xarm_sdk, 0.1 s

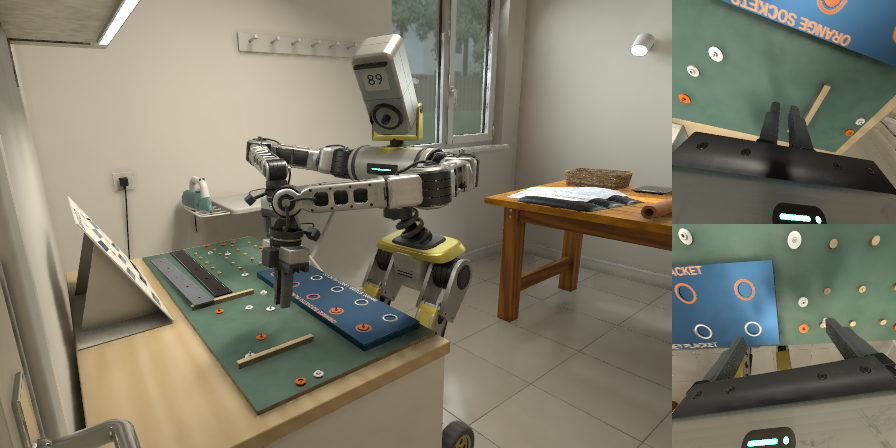R 360 -185 902, 0 0 -100, 2 -100 0, 110. L 588 132 883, 14 -2 -99, 9 100 0, 14. Base. Camera 1041 791 1245, -66 -71 -25, -72 69 -4
right.set_servo_cartesian([360.2, -185.1, 902.1, 179.8, 0.0, 0.9])
right.set_gripper_position(850)
left.set_servo_cartesian([588.0, 131.6, 883.5, -179.8, 8.3, 174.7])
left.set_gripper_position(106)
base.move(0.0, 0.0, 0.0)

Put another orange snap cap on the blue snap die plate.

right.set_servo_cartesian([360.0, -185.0, 901.3, 179.9, 0.0, 0.9])
left.set_servo_cartesian([627.2, 120.7, 876.2, -179.9, 11.4, 172.6])
base.move(0.1, 0.0, 0.0)
